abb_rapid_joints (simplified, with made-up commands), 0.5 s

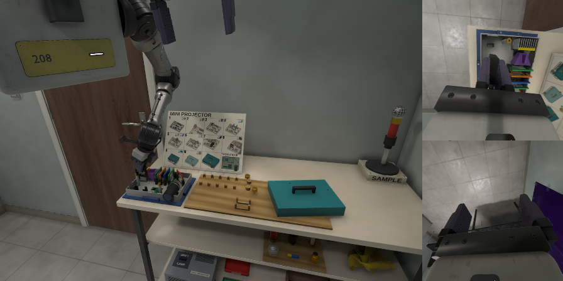R joints 100 14 -81 104 -81 91 -23, 437 50 651, 5 14 -99, 91 40 11, 94. L joints -42 45 -43 122 22 -71 67, -69 218 149, -42 -13 -90, -29 96 0, 14. Torso joints 693. Base. Camera 702 -264 640, -56 72 -41, 80 60 -4
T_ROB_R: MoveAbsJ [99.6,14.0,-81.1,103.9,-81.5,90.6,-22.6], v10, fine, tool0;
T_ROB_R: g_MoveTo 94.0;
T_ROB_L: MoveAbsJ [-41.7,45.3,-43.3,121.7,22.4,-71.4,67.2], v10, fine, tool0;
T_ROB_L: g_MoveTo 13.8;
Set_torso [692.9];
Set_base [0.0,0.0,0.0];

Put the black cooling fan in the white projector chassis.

T_ROB_L: MoveAbsJ [-42.0,40.5,-43.1,111.2,22.1,-62.7,67.4], v150, fine, tool0;
T_ROB_L: g_MoveTo 8.1;
Set_base [-0.2,-0.1,0.0];
